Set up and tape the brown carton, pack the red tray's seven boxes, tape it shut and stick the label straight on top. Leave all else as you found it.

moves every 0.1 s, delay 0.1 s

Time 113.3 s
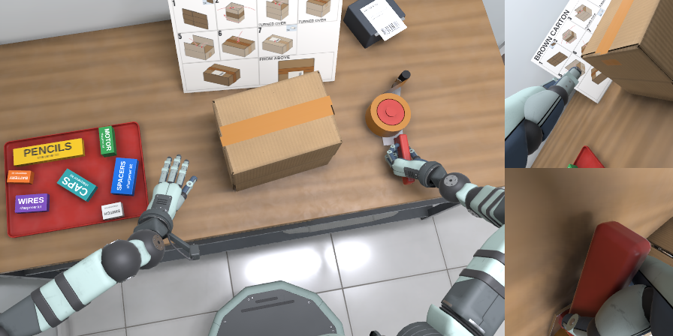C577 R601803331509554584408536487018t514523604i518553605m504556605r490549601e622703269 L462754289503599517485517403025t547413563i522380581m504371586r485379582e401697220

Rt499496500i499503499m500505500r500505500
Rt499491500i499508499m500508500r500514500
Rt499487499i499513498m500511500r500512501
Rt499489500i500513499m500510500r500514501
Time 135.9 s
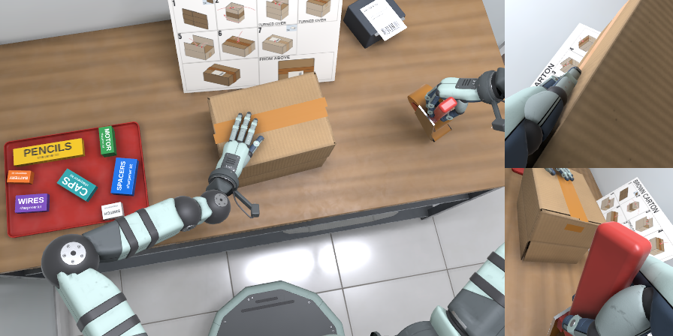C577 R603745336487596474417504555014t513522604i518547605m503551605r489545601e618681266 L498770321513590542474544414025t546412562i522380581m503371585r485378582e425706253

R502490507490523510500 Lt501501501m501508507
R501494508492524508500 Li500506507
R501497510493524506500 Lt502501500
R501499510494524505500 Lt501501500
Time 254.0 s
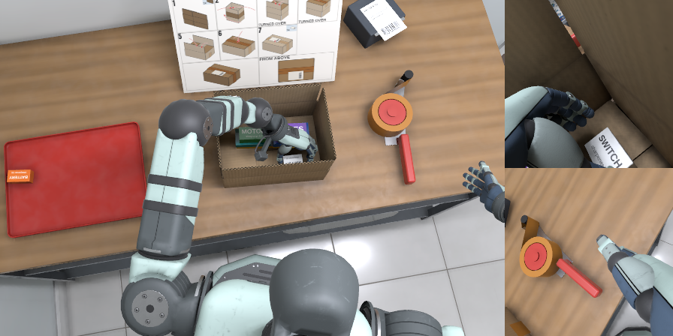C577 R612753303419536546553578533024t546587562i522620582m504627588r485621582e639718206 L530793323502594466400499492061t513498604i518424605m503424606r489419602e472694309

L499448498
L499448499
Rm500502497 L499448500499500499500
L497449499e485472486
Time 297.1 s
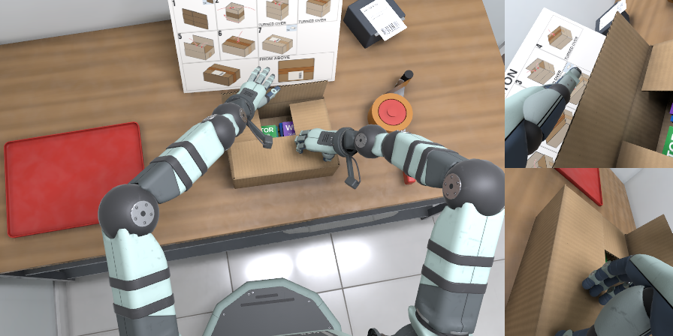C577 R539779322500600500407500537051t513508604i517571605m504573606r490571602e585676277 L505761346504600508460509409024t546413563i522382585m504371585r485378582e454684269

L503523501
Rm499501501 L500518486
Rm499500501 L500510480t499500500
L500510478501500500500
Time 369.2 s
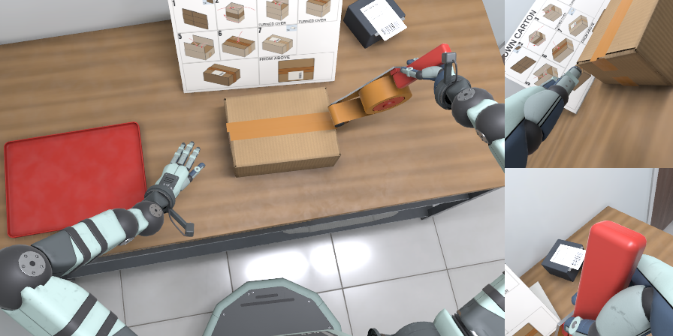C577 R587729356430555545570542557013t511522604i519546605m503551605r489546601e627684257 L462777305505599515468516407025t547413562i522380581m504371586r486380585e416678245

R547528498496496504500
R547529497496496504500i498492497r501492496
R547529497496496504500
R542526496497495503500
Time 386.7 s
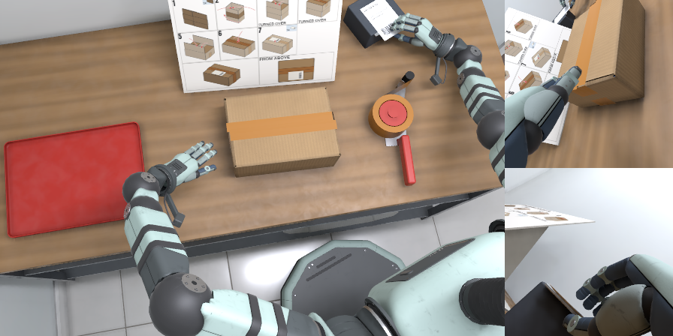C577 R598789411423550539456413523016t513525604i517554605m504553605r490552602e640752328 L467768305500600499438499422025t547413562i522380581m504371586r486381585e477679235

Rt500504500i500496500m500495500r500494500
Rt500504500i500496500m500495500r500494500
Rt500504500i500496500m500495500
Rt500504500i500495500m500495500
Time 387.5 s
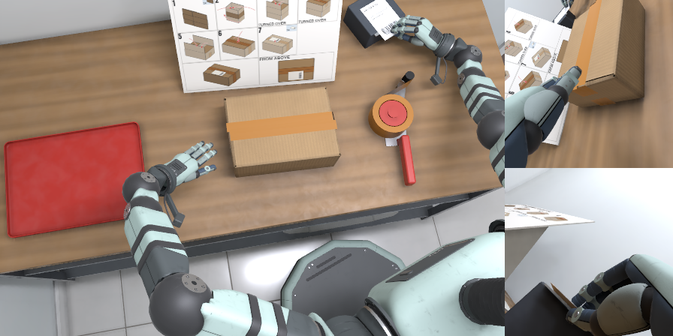C577 R598789411423550539456413523001t513531605i517544606m503544606r490543603e640752328 L467768305500600499438499422025t547413562i522380581m504371586r486381585e476679235

Rt501510497i500498498
Ri500497499m500496499
hold
Ri500496499m500495498
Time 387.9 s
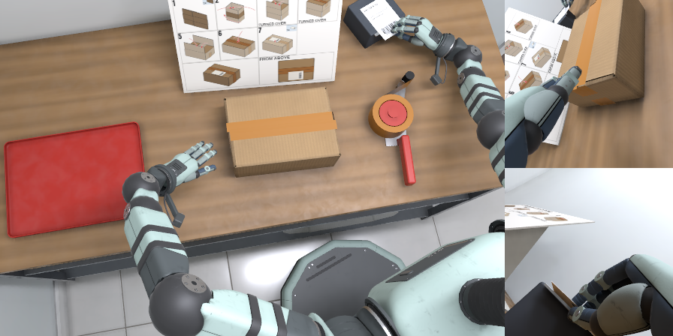C577 R598789411423550539456413522000t513533604i518544605m503544605r489542602e640751328 L467768305500600499438499422025t547413562i522380581m504371586r486381585e476679235

hold
hold
R502495498500500499500e507501498
R503490497e515502497
R504487497
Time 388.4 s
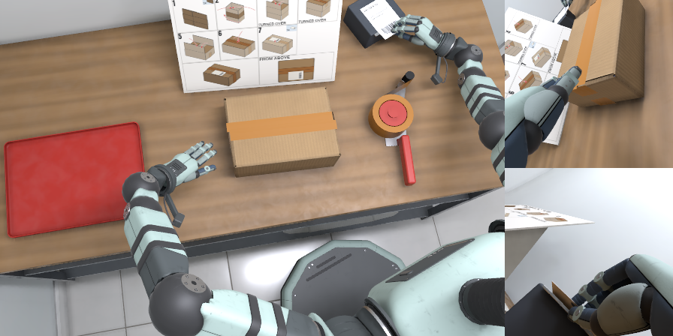C577 R598788411423550539455413522000t513533604i518544605m503543605r489541602e641752328 L467768305500600499438499422025t547413562i522380581m504371586r486381585e476679235

R505485495
R510476493
R515467490
R518463488
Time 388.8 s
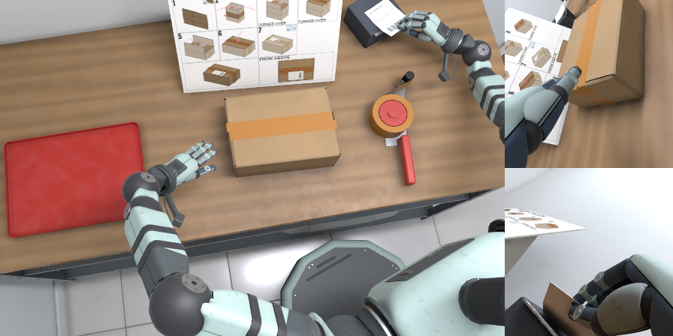C577 R602780410423550539455414522000t513534604i518544605m503542605r490540602e651750327 L467768305500600499438499422025t547413562i522380581m504371586r486381585e477679235

R515465485t500507498i499495498m501497499
R495473473500495499500
R474481459499491497500
R463486451499489495500
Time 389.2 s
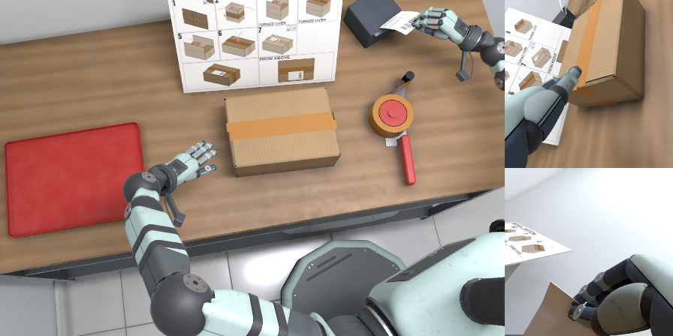C577 R605768404423551538454414522000t513534604i517544605m503542605r490540602e671734326 L467768305500600499438499422025t547413562i522380581m504371586r486381585e477679235

R461486450499489495500e517478494
R461485450499488496500
R462485449499488496500
R463485450499488495500
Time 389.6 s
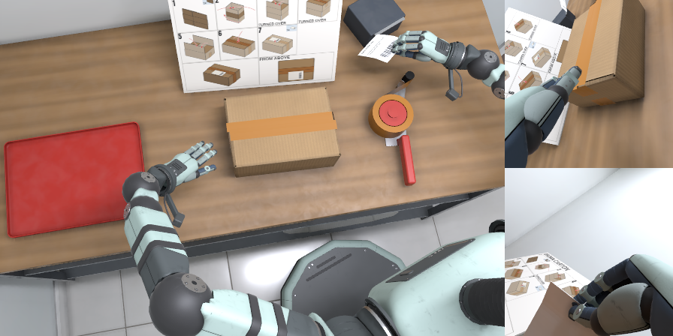C577 R587762380421557523445418515000t513534604i517544605m503542605r490540602e680723324 L467768305500600499438499422025t547413562i522380581m504371586r486381585e476679235

R463485451499488495500
R462485451499488495500
R461486451498488496500
R455493456498481501500e474507518 L502502500500502500500
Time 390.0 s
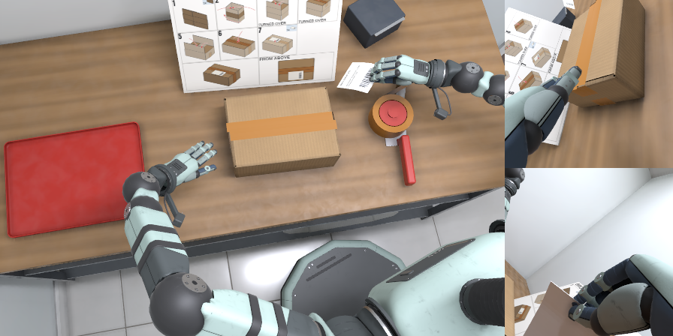C577 R571756359423563508437422506000t513534604i517544605m503542605r490540602e681718324 L467768305500600499438499422025t547413562i522380581m504371586r486381585e476679235

R448501463498474507500 L505504501500503500500
R443507467496470511500 L505506503500504500500
R441507467496469512500 L505506503501504500500
R441507465497469511500 L505505501501504500500
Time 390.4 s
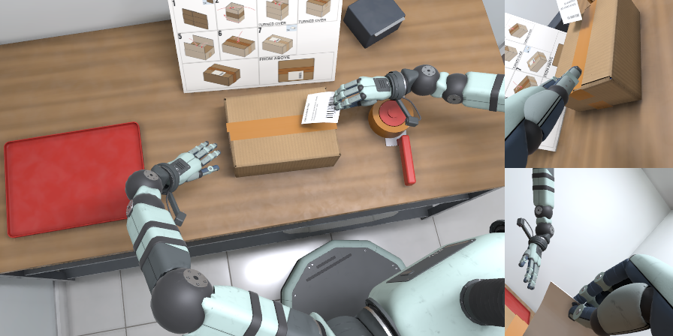C577 R548756342420554475448416487000t513534604i517544605m503542605r490540602e663724334 L468770306500600499434499425025t547413562i522380581m504371586r486381585e477680237

R444506465497470511500 L506504500500504500500
R465503475498481507500
R488501489499493503500 L503500499
R501498499
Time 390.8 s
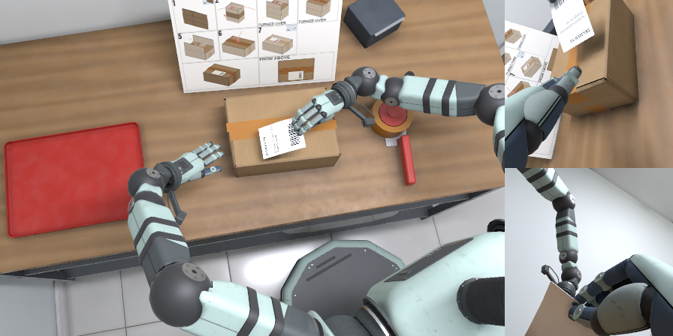C577 R529758330427543447465410475000t513534604i517544605m503542605r490540602e633736337 L469772307500600499431500428025t547413562i522380581m504371586r486381585e477681239

hold
hold
L500500500
R500500500
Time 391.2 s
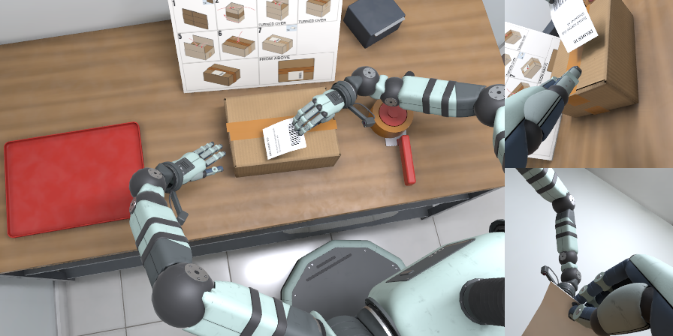C577 R530758330427542446466409475000t513534604i517544605m503542605r490540602e632736337 L470772307500600500431499428025t547413562i522380581m504371586r486381585e477681239

R501500500
hold
hold
R501511504500499500500
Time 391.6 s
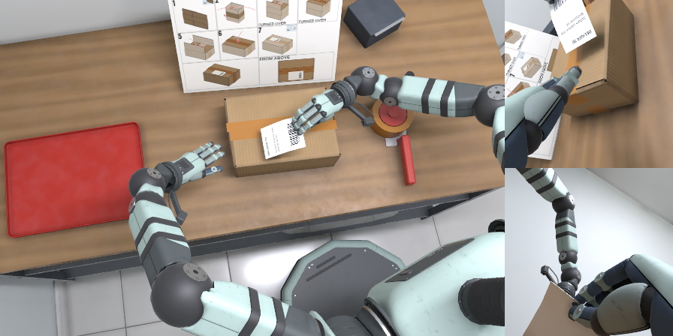C577 R529758330427542446466409475000t513534604i517544605m503542605r490540602e632736337 L470772307500600499431500428025t547413562i522380581m504371586r486381585e477681239

R502522508500499499500
R505525505501499494500
R510522502502500490500 L502500500
R510519501502500489500 L511503501
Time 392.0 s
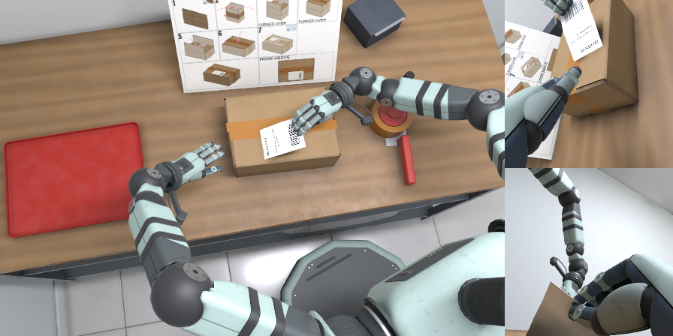C577 R531767332430547446461412474000t513534604i517544605m503542605r490540602e629739335 L470772307500600499431500427025t547413562i522380581m504371586r486381585e477682239

R508517500501500490500 L520508503
R506515500501500492500 L524510505
R505515500501500493500 L522510505
R503509500501500495500 L514506503
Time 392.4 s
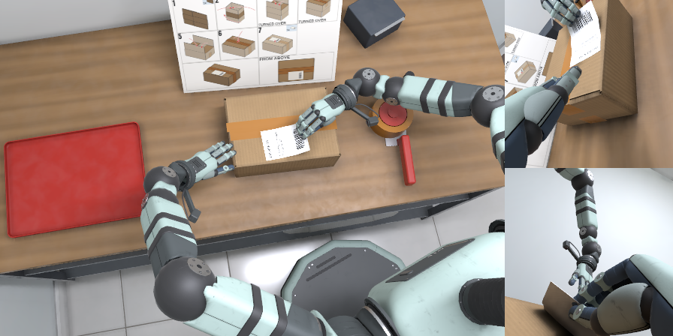C577 R534775333437557447449418472000t513534604i517544605m503542605r490540602e630736336 L478776309500600499431499427025t547413562i522380581m504371586r486381585e478682241

R501502499 L506502500
hold
hold
hold
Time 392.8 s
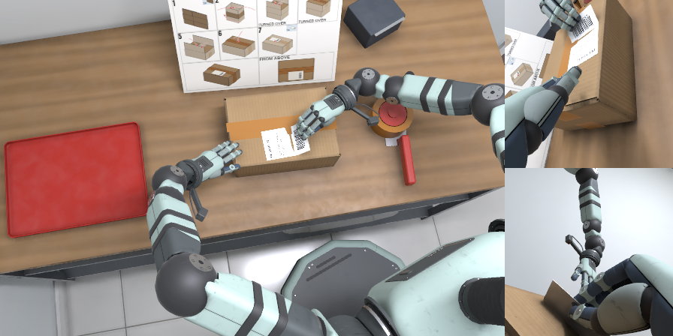C577 R534777333439559447447420472000t513534604i517544605m503542605r490540602e630735337 L480777309500600499431499427025t547413562i522380581m504371586r486381585e478682242

hold
L501498499
L502498499
hold
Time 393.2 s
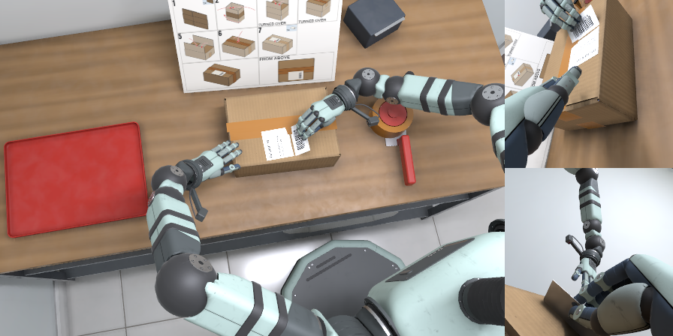C577 R534777333439559447447420472000t513534604i517544605m503542605r490540602e630735337 L480777309500600499431500427025t547413562i522380581m504371586r486381585e478682242

hold
hold
R501498496500504500500
R502497494500507500500e515502500
R502498495500505500500e510502500
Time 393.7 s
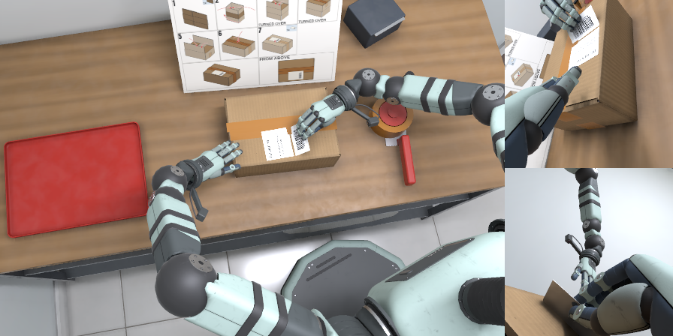C577 R534777333439559447447420472000t513534604i517544605m503542605r490540602e631735337 L480777309500600499431500427025t547413562i522380581m504371586r486381585e478681242

R502499498
hold
hold
hold
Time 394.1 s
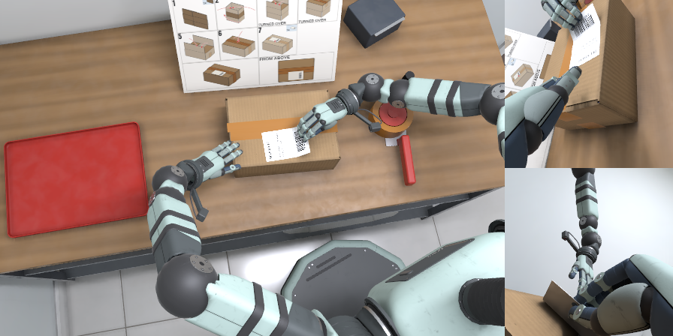C577 R534776331436559451445420476000t513534604i517544605m503542606r490540602e635735337 L480776309500600499431500427025t547413562i522380581m504371586r486381585e478682242

hold
R502499499
hold
R502498499
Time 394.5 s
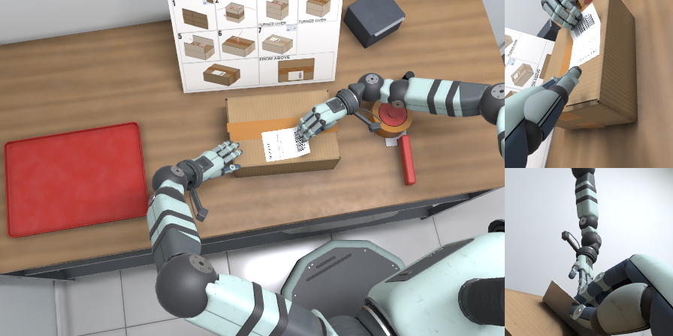C577 R534776331436559451445420476000t513534604i517544605m503542606r490540602e635735337 L480777309500600499431500427025t547413562i522380581m504371586r486381585e478682242

Ri500496499
hold
hold
L522502503500502500500
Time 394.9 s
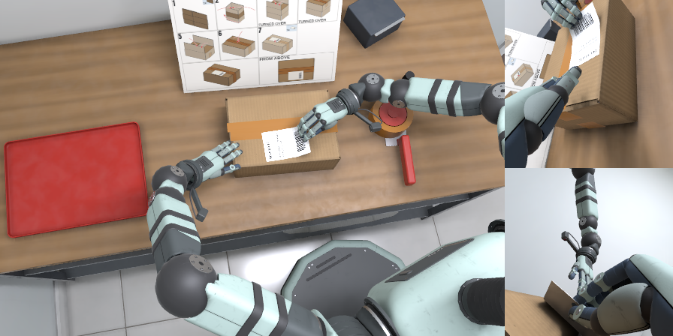C577 R535776332436559451445420476000t513534604i517544605m503542606r490540602e635735337 L480777309500600499431500427025t547413562i522380581m504371586r486381585e478682242

L543506507500503500500
L547511507
L538514504e504506513
L523513501
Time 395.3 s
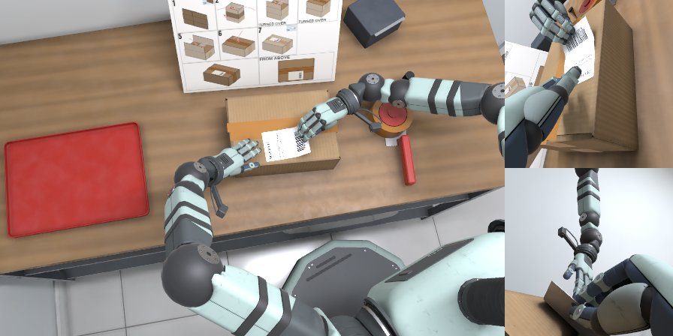C577 R535776332436559451445420476000t513534604i517544605m503542606r490540602e635735337 L493779311500600499429499429025t547413562i522380581m504371586r486381585e481681247

L510511499
L505511499
L504511499r500498498
L503509499i500501501r500498498
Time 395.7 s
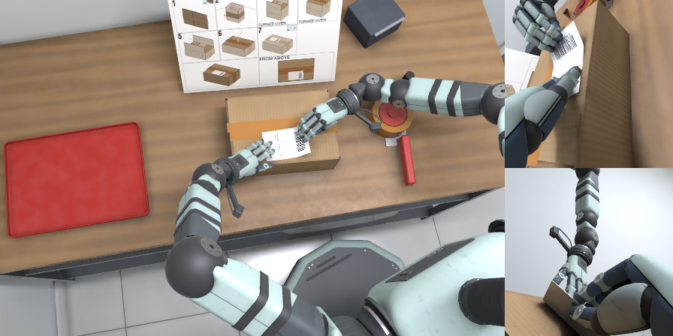C577 R535776331436559451445420476000t513534604i517544605m503542606r490540602e635735337 L500784312500600500429501429026t547413562i522380581m503369583r485379584e481683249

L503507498i500501501m501502503
L502506499497501502500r500499498
Lm501504505
Rt501510496i500495498m500496498r500499500 L502503498i501501502
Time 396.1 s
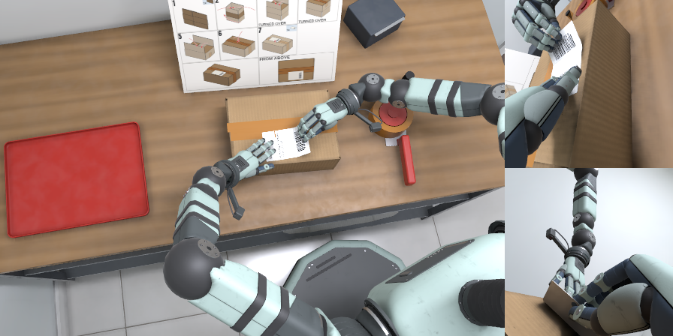C577 R534776331436559451445420476000t513534604i517544605m503542606r490540602e635735337 L500785312502600502430503429027t547413562i522379580m503367580r485377581e480685249

Rt502519491i499489495m500493496r501498499 L503497498i501502504m501505507r501501500
Rt504528485i499484492m501490494r501497498 L506491499i501501502m501506507
L517491500m502506508r501500498
Ri500483491m502490494r500498499 L526496501m502505506r500498496
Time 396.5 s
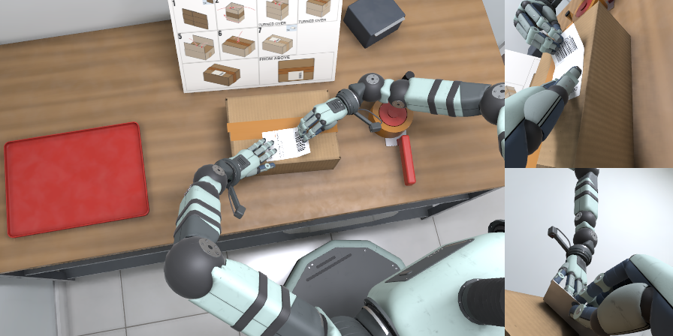C577 R534776331436559451445420476000t513535604i517544605m502541605r490539601e635735337 L501784312501600501429502429025t547413562i523380582m503370585r485379583e481683249

Rt503527485r500499499 L520506500r500497497
Rt502521490i500487494m502492496r500499500 L508513499
Rt500507497i500496498m499497498 L501513498i499500499m501503503
R500500499t499500500i500501500m497500500r500501500 Li499499499
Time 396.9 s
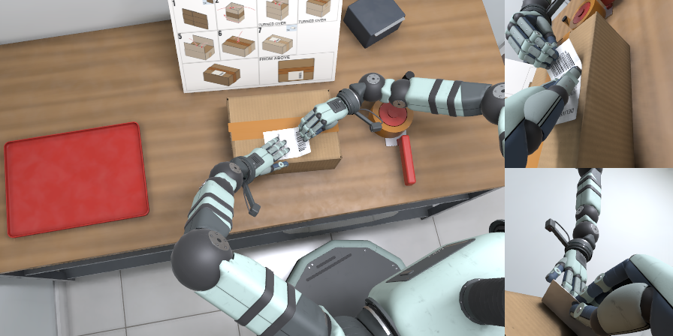C577 R535776331436559451445420476000t513535604i516543605m505541605r490538601e635735337 L508784313501600501429501429026t547413562i523380582m503370584r486378581e483682252

Rt500499500m497501500 L500508498497500502500i499500500
Rt500499500i500501500r500502500 Li500501501m501506507r500501500
Rt500499500i500501500m499501500r500502500 Li500501500m501507507
Rt500497500i500503500m499503500r500504500 L500506498i500501501m501507507r500501501
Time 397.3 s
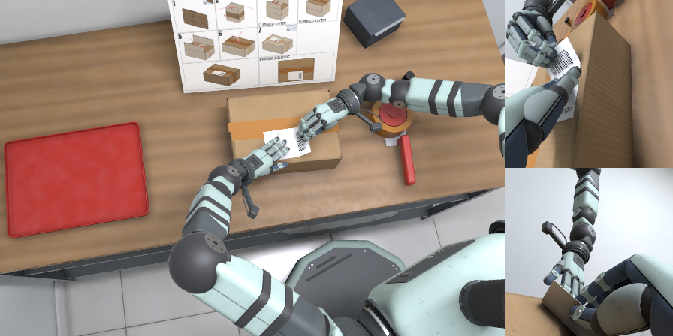C577 R535776331436559451445420475000t513534604i516545605m502543605r490539601e635735337 L508785313502600504429504429027t547413562i522378580m504369583r486377581e482684251

Rt500492500i500507500m500508500r500509501 Li500502502m501507507
Rt500488500i501507500m500509500 Lm501508507
Rt500487500m501507500 Lm501507506
Rt499490500m501505500r500507501 Li500502502m501507505
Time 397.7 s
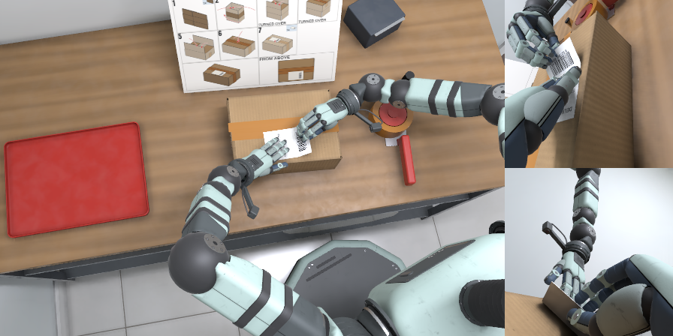C577 R535776331436559451445420476009t513528604i516551605m502549605r490547602e635735337 L508785313502600504429504429026t547413562i523379581m504369583r486378582e482684251

Rt499493500 Li500501502m501506505
R502499501t498496501m501501500 Lm501507506
R507497501t498499501 Li500502503m501507507r499501501
R514495502t498501501 Lm501508508
